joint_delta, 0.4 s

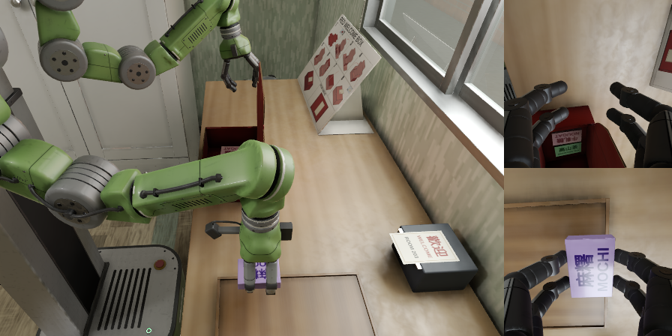R joints 13 -10 62 61 119 148 19, 491 -292 84, 0 -1 -100, 5 100 -1, 50, tips 18 -29 146, 18 36 146, -18 37 146, -18 -29 146. L joints 25 -14 70 68 73 -152 -139, 492 344 159, 22 -8 -97, 97 -3 22, 50, tips 19 33 147, 18 -33 147, -18 -33 147, -18 33 147. Torso joints 644. Base. Camera 454 -647 646, 5 76 -65, 100 -6 0

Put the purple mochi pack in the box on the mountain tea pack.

R495495507501495506500486t500509497i500487497m500487497r500514497 L500500500500500500500501t500500500i500500500m500500500r500500500 B500500500
